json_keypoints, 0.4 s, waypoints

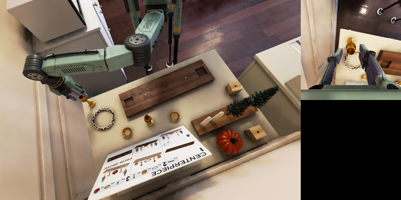R 601 -466 142, 0 0 -100, -42 91 0, 48. Base. Camera 932 -61 754, -37 -6 -93, 12 99 -12
{"arm": {"points": [601.1, -466.3, 261.9, 615.5, -496.7, 141.9, 587.0, -435.5, 142.0]}, "base": [0.0, 0.0, 0.000]}

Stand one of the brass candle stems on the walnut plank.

{"arm": {"points": [601.1, -465.5, 240.9, 615.5, -495.9, 120.8, 586.9, -434.6, 120.9]}, "base": [-0.1, 0.0, 0.000]}
